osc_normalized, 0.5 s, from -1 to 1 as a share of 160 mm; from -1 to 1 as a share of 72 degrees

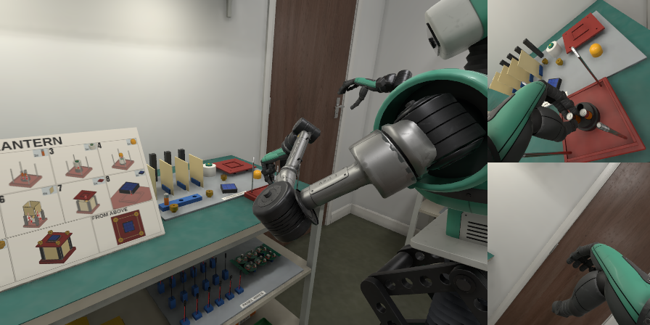R 567 -381 332, 64 -1 -77, 77 0 64, 71, tips 15 4 125, 21 90 125, 4 90 125, -12 90 122, -27 91 109. L 517 85 73, 1 -1 -100, -98 -19 -1, 6, tips 15 -36 124, 24 -58 126, 6 -57 126, -10 -43 56, -22 -42 51. Base. Camera -88 733 416, 73 -61 -30, -63 -77 4

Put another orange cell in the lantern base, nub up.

[0.000, 0.000, 0.000, 0.000, 0.000, 0.000, -0.49, 0.000, 0.000, 0.000, 0.000, 0.000, 0.000, 0.000, 0.000, 0.000, 0.000, 0.000, 0.000, 0.000, 0.000, 0.000, 0.001, 0.003, -0.036, 0.000, 0.000, 0.000, 1.00, 0.000, 0.000, 0.000, 0.000, 0.000, 0.000, 0.000, 0.000, 0.000, 0.000, 0.000, 0.000, 0.000, 0.000, 0.000, 0.000, 0.000, 0.000]
